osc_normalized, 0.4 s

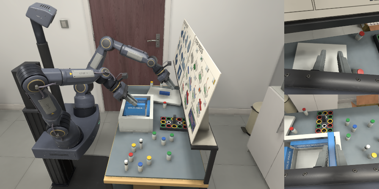R 450 -94 193, 71 1 -71, 2 -100 0, 17. L 676 212 123, 65 -17 -74, -25 -97 0, 27. Base. Camera 559 -954 774, -7 85 -52, 100 7 -2

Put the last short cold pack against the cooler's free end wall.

[-0.004, -0.020, -0.271, 0.004, -0.011, -0.014, 1.00, 0.000, 0.000, 0.000, 0.000, 0.000, 0.000, 0.51, 0.000, 0.000, 0.000]
